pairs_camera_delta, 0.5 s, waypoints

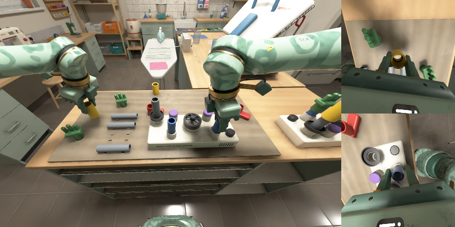R 166 32 381, 25 67 70, 3 71 -70, 38. L -335 -26 465, -26 63 73, 23 -70 68, 36. Base. Camera 430, 0 -69 -72

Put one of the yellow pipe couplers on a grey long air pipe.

R: position x=-6 y=-22 z=-23 | L: position x=+53 y=-80 z=-93 rotation rx=-0.1 ry=+0.0 rz=+0.0 grip=-6 | base forward=+0 left=+0 turn_left=+0.0
